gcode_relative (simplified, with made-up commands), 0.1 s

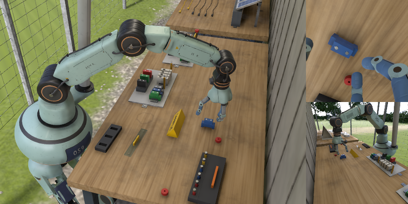R 509 348 72, 1 0 -100, 95 32 1, 59, tips 0 -79 146, 15 9 147, -15 9 147. Base. Camera 895 -664 935, -46 65 -60, 82 57 0

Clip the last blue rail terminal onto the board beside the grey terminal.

G91 G1 X-0.1 Y0.2 Z-12.0 A0.0 B0.0 C0.5 S59.2
